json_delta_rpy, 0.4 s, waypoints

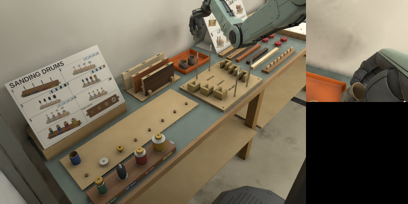R 748 -367 187, 0 0 -100, 92 -40 0, 28, tips 21 33 149, 31 80 150, 8 80 150, -14 51 68. Base. Camera -126 736 815, 60 -49 -63, -68 -72 -9

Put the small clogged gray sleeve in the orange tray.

{"arm": {"position": {"x": 2.0, "y": 0.4, "z": -85.8}, "rotation": {"roll": -0.7, "pitch": -0.7, "yaw": 0.0}, "grip": 0.12, "thumb": {"thumb_x": 1.0, "thumb_y": 11.1, "thumb_z": -2.3}, "index": {"index_x": -0.4, "index_y": -5.8, "index_z": -1.7}, "middle": {"middle_x": -0.2, "middle_y": -5.5, "middle_z": -1.8}, "ring": {"ring_x": 0.1, "ring_y": -0.8, "ring_z": 0.5}}}
